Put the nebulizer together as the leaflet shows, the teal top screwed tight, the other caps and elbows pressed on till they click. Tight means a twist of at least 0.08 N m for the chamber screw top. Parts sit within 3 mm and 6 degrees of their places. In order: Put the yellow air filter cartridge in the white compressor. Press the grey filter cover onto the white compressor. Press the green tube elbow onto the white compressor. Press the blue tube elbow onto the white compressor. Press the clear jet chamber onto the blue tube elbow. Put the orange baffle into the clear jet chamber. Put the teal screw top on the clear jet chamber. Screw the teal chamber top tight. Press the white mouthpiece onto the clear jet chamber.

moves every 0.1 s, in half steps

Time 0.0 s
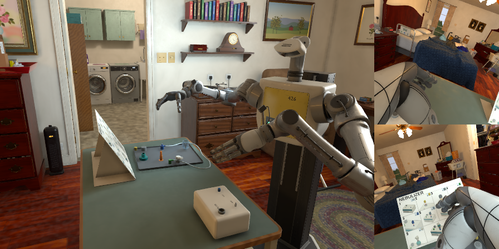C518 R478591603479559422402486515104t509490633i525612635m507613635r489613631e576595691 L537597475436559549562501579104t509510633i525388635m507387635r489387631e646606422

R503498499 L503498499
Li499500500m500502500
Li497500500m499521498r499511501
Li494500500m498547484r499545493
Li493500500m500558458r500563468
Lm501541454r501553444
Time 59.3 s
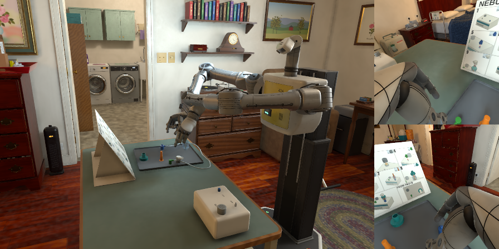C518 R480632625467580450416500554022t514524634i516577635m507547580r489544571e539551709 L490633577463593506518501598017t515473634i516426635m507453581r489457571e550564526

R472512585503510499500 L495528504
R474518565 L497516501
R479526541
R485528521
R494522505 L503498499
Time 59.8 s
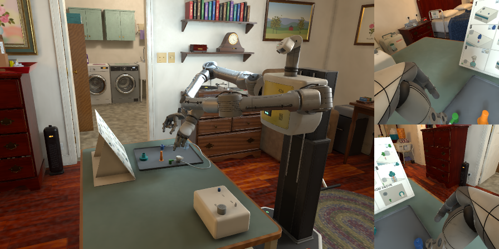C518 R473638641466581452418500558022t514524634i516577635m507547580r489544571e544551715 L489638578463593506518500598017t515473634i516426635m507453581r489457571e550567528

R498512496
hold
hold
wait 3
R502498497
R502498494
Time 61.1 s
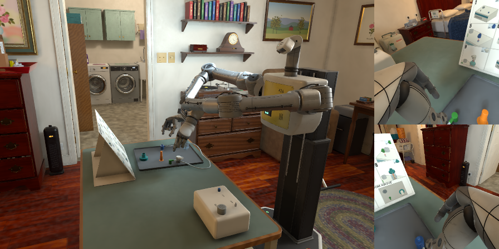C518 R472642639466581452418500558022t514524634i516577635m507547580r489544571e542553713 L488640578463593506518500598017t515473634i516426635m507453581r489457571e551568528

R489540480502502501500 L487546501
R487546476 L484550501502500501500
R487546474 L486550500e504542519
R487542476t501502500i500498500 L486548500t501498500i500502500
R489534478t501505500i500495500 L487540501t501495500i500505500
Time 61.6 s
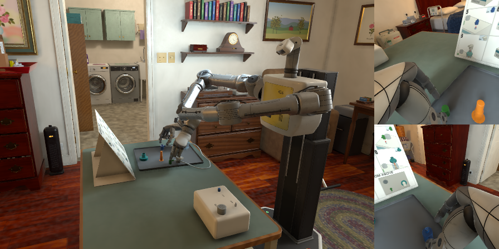C518 R468654633465581453419499559020t514525634i517576635m507547580r489544571e536564707 L484654578464593507518500598016t515472634i517427635m507453580r489457571e551577533

R488526482 L491532503
R493520485t501504500i500495500 L494524501t501496500i500505500
R497514491t501504500i500495500 L496514499t500496500i500505500
R499506494i500495500 L498506499i500505500
Rt501504500i500494500 Lt501496500i501506500
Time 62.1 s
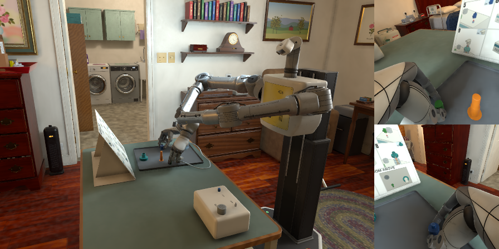C518 R466659631465581453419499559010t515531634i517568636m507547580r489544571e533569704 L482659579463593507518500598006t516466634i517435636m507453580r489457571e552581536

Rt500504500i500494500 Lt501496500i501506500
Rt500500499i500498500 Lt500499500i500502500
Rt501514496i502485495m500500498r500500498 Lt501486495i502515494m500500498r500500499
Rt503528489i505472487m500500496r500500497 Lt503472488i505528486m500500496r500500497
Rt504538483i507464481r500500497 Lt505462481i508536479
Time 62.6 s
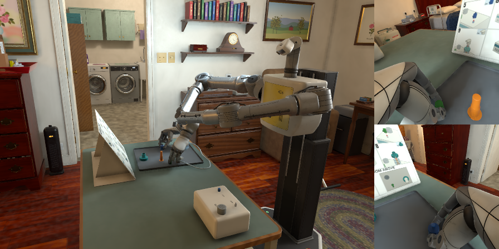C518 R466659631465581453419499559007t516533634i519564635m507547577r489544569e533569704 L482659579463593507518500598002t516464634i518438635m507453578r489457569e552581536

Rt504537483m500500497r500500497 Lt504463482i507534481m500500497r500500497
Rt505538483i505465481m500500497r500500497 Lt505463482i507535480m500500497r500500497
Rt505537483m500500497r500500497 Lt504463482m500500497r500500497
Rt504537483m500500497r500501497 Lt504464482m500500497r500500497
Rt505537483m500500497r500501497 Lt504463482m500500497r500499497
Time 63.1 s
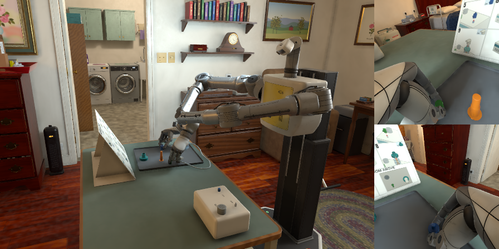C518 R466659631465581453419499559006t516533634i517564635m507547573r489544565e533569704 L482659579463593507518500598002t516463634i517438635m507453573r489457565e552581536

Rt505537483m500500497r500501497 L504496498t504463482m500500497r500499497
Rt505537483m500500497r500501497 L505494493t504464482m500500497r500499497
Rt505537483m500500497 L505492486t504463482m500500497r500499498
Rt505538483m500501497r500501498 L505490479t504463482m500499497r500499498
Rt505538483r500501499 L507488469t504464482r500498499
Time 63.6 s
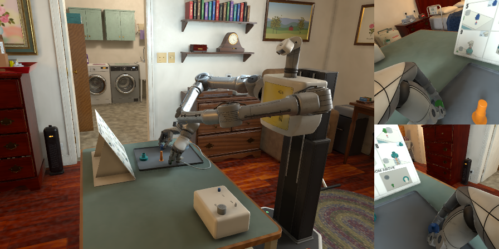C518 R466659631465581453419499559007t516533634i517564635m507548568r489546561e533569704 L482657576463593507518500598002t516463634i517438635m507452569r489455561e552580533

Rt505538483m500501499 L510484461t504464482
Rt505538483 L512482455t504464482
Rt505538483 L514482451t504464482
Rt505538483 L514484456t504464482
Rt505538483 L512486465t504464482
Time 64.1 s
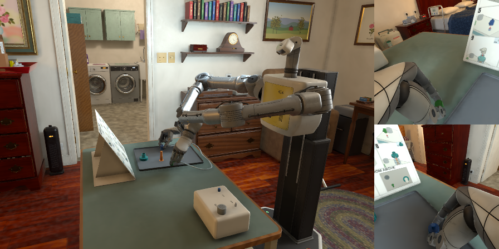C518 R466659630465581453419499559007t516533634i517564635m507548568r489546560e533569704 L485653564463593507518500598002t516463634i517438635m507452568r489453561e552576520

Rt505538483 L510488478t504464482
Rt505538483 Lt504464482
Rt505538483 L504498498t504464482
Rt505538483 Lt504464482
Rt505538483 Lt504464482
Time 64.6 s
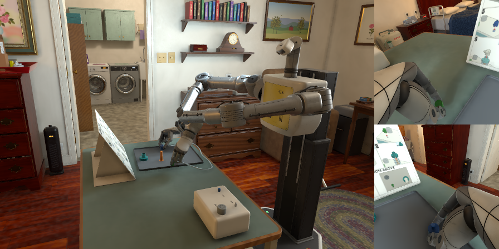C518 R466659631465581453419499559007t516533634i517564635m507548568r489546560e533569704 L486653562463593507518500598002t516463633i517438635m507452568r489453561e552575517

R507486500t505538483 L507488500t504464482
R510468502t505538483 L514470505t504464482
R517446504499502502500t505538483 L523450506501498503500t504464482e498480492
R524428507498504503500t505538483 L529436508501496506500t504464482e499472487
R528412512494508505500t505538483 L539422507501492513500t504464482e499464487
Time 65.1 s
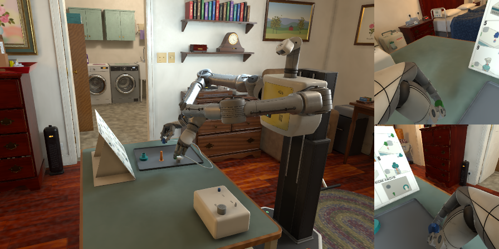C518 R469647632462580452420499561007t516533634i517564635m507548568r489546560e536563707 L490642564460591507516500599002t516463633i517438635m507452568r489453561e552570515

R531400519490514508500t505538483 L547408506502486521500t504464482e498440492
R533390526486520510500t505538483 L555400504503482527500t504464482e498406506
R534386531484522513500t505538483 L560396501501480530500t504464482e502374526
R534386536484524516500t505538483 L565394494500476532500t504464482e510360541
R532386542483524517500t505538483 L565394487499474533500t504464482e521354554
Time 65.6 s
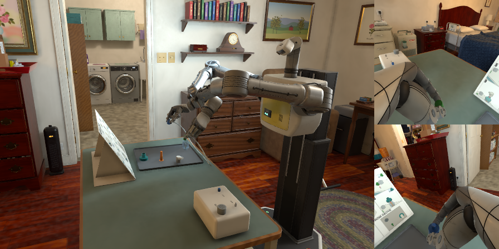C518 R477618640445568452434499575007t516533634i517564635m507548568r489546560e548548716 L504615564436577499499500600002t516463633i517438635m507452568r489453561e553543517

R530390548485524519500t505538483 L566400482498474535500t504464482e531360560
R528390551486526517500t505538483 L565402480496476534500t504464482e540370565
R525398551489524516500t505538483 L562410477494478530500t504464482e548382567
R522408549489520516500t505538483 L556418475495480525500t504464482e556392570
R518422544491516513500t505538483 L549428478495482521500t505464482e558406567
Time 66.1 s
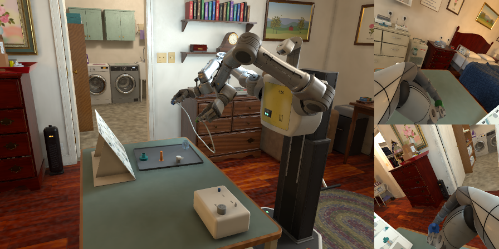C518 R483591654426553457450500587007t516533634i517564635m507548568r489546560e565535723 L519590557418555484481500598002t516463633i517438635m507452568r489453561e565509533

R515432537495514511500t505538483 L543438481496484517500t505464482e547432545
R513446531496510509500t505538483 L535450485496488512500t505464482e531460522
R508456523497508508500t505538483 L526462487497492508500t505464482e524470514
R507472515t505538483 L517474490498494506500t505464482e520478516
R505486506t505538483 Lt505464482e511490512
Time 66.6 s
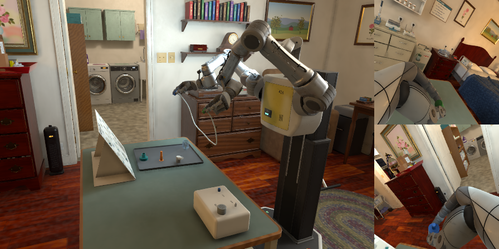C518 R485580661421547462456500590007t516533634i517564635m507548568r489546560e576530726 L526580554415547476473500596002t516463633i517438635m507452568r489453561e574496540

Rt505538483 L506496499t505464482
Rt505538483 Lt505464482
Rt505538483 Lt505464482
Rt505538483 Lt505464482
Rt505538483 Lt505464482
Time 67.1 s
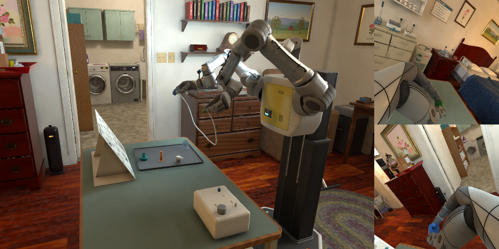C518 R485580661421547462456500590007t516533634i517564635m507548568r489546560e577530726 L526580554415547476473500596002t516463633i517438635m507452568r489453561e575495540

Rt505538483 Lt505464482
Rt505538483 Lt505464482
Rt505538483 Lt505464482 B500501500
Rt505538483 Lt505464482 B500508500
Rt505538483 Lt505464482 B500520500
